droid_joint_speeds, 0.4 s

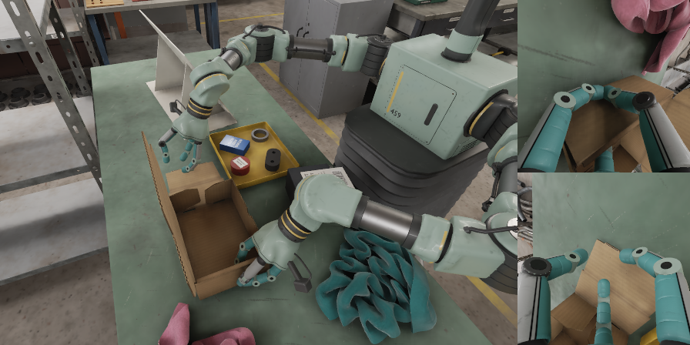R joints 95 34 -92 77 -130 84 36, 696 -231 906, 47 0 -88, -86 24 -46, 46, tips 0 -31 147, 27 15 147, -27 16 147. L joints 92 31 -93 89 -143 78 70, 689 143 887, 61 -6 -79, 72 46 52, 3, tips 0 5 146, 5 -3 145, -15 -7 145. Torso joints 254. Base. Camera 809 388 1460, -36 -61 -71, -87 49 3

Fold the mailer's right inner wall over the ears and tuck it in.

[-0.01, -0.01, 0.01, -0.04, 0.02, -0.01, -0.05, 0.68, 0.000, 0.000, 0.000, 0.000, 0.000, 0.000, 0.000, 0.000, 0.000, 0.01, -0.06, -0.03, -0.03, -0.08, 0.09, 0.12, 0.87, 0.000, 0.000, 0.000, 0.000, 0.000, 0.000, 0.000, 0.000, 0.000, 0.000, 0.000, 0.000, 0.000]
